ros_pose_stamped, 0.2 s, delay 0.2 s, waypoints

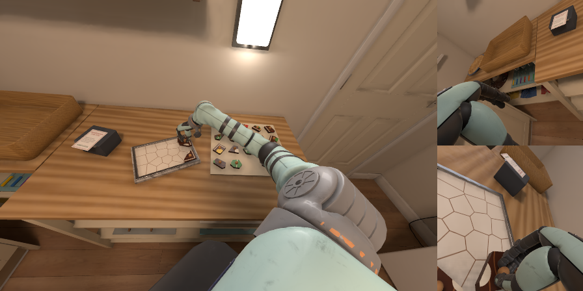R 563 -296 75, -1 0 -100, 87 49 -1, 7, tips 12 28 104, 19 47 105, 5 49 105. L 375 417 302, 0 0 -100, -100 0 0, 81, tips 13 10 103, 18 -89 104, 3 -90 105. Base. Head -42 42. Camera 125 -56 577, 46 -50 -73, -67 -74 9
right_pose: {position: {x: 0.5626, y: -0.2956, z: 0.0745}, orientation: {x: -0.505, y: -0.863, z: 0.002, w: 0.002}}
right_gripper: {position: 0.0067}
right_thumb: {thumb_x: 0.0120, thumb_y: 0.0284, thumb_z: 0.1041}
right_index: {index_x: 0.0192, index_y: 0.0468, index_z: 0.1050}
right_middle: {middle_x: 0.0047, middle_y: 0.0486, middle_z: 0.1050}
left_pose: {position: {x: 0.3751, y: 0.4173, z: 0.3020}, orientation: {x: 0.707, y: -0.707, z: 0.000, w: 0.001}}
left_gripper: {position: 0.0806}
left_thumb: {thumb_x: 0.0127, thumb_y: 0.0104, thumb_z: 0.1033}
left_index: {index_x: 0.0178, index_y: -0.0891, index_z: 0.1043}
left_middle: {middle_x: 0.0035, middle_y: -0.0895, middle_z: 0.1052}
base: {forward: 0.0000, left: 0.0000, turn_left: 0.000}
head: {pan: -0.737, tilt: 0.727}

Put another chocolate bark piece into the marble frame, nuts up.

right_pose: {position: {x: 0.5640, y: -0.2917, z: 0.0691}, orientation: {x: -0.503, y: -0.864, z: 0.002, w: 0.002}}
right_gripper: {position: 0.0000}
right_thumb: {thumb_x: 0.0121, thumb_y: 0.0386, thumb_z: 0.1010}
right_index: {index_x: 0.0192, index_y: 0.0426, index_z: 0.1037}
right_middle: {middle_x: 0.0046, middle_y: 0.0433, middle_z: 0.1026}
left_pose: {position: {x: 0.3747, y: 0.4170, z: 0.3023}, orientation: {x: 0.707, y: -0.707, z: 0.000, w: 0.000}}
base: {forward: 0.0003, left: 0.0003, turn_left: 0.001}
head: {pan: -0.736, tilt: 0.727}
